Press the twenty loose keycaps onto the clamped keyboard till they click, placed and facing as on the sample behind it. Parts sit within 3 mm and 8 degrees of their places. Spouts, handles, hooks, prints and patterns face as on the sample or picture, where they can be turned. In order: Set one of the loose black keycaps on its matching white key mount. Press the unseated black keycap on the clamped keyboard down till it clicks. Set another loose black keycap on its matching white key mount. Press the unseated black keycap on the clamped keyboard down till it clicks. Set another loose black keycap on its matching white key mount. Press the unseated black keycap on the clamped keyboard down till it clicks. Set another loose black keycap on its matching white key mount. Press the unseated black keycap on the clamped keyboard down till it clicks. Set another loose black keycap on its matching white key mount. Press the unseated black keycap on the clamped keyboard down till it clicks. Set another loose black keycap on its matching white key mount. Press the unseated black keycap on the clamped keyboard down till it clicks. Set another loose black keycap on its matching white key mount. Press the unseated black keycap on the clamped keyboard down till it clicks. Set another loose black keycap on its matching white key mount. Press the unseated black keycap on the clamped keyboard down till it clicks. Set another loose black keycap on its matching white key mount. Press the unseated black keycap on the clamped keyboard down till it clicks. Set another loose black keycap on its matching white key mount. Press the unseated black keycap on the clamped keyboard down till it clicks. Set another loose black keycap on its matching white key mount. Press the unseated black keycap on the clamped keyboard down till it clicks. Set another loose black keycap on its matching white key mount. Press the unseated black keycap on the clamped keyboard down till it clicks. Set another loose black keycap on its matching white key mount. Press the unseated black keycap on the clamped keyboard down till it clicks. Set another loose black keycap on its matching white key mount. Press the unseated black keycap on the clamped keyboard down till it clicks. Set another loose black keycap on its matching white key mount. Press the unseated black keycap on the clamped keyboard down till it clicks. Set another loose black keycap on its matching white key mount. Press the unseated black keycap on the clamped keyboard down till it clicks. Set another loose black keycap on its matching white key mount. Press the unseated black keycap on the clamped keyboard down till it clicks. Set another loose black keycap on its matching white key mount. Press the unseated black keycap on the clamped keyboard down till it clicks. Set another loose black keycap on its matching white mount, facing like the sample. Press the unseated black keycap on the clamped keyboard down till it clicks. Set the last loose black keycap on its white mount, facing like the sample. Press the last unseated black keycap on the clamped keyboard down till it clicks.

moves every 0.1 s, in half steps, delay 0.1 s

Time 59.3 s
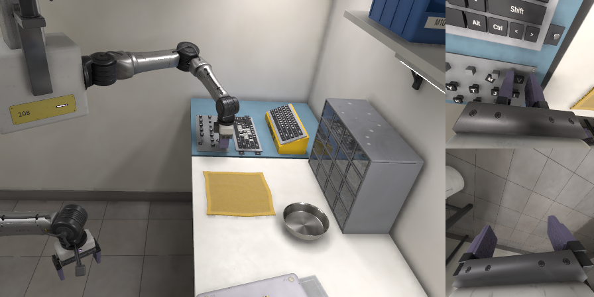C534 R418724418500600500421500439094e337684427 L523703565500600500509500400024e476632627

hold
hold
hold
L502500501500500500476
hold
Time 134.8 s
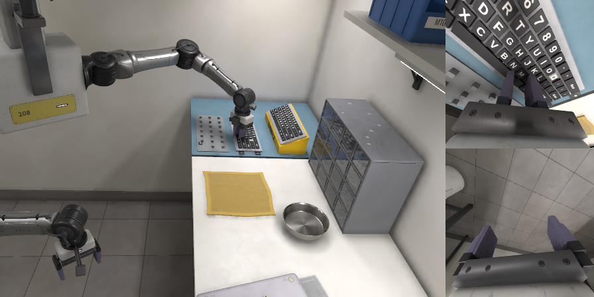C534 R418724418500600500421500439094e337684427 L541703588500600500572500430030e475630628

hold
L496498505501500502500
L493490515506500506500
L494488525506498506500
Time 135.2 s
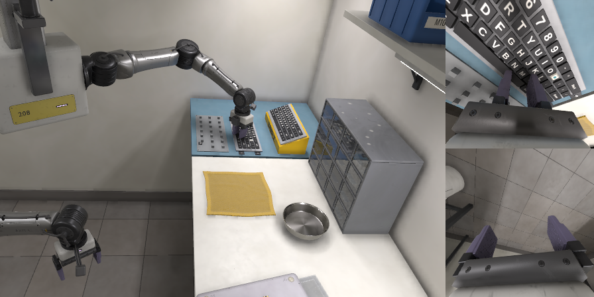C534 R418724418500600500421500439094e337684427 L540702590497600503572504430030e475630628

L496496532
L497504529
L497510516
L499520504
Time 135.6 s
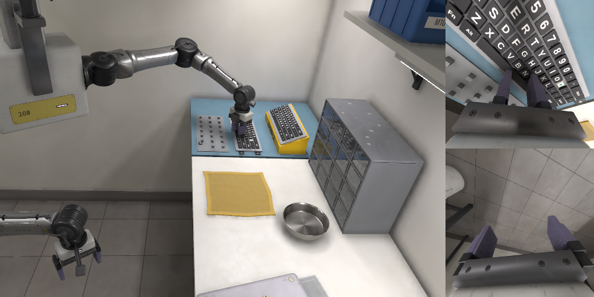C534 R418724418500600500421500439094e337684427 L539703595497600503572505431030e473629630

L501528498
L498534499
L498534499
hold
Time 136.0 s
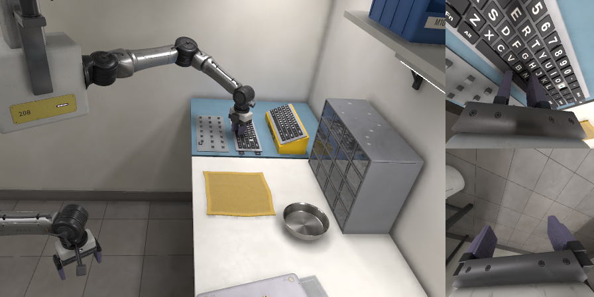C534 R418724419500600500421500439094e337684427 L539703595498600501572503431028e473628631

hold
hold
L498510499502500501495
L499486497499504497500e492504512
L491474489497518497500
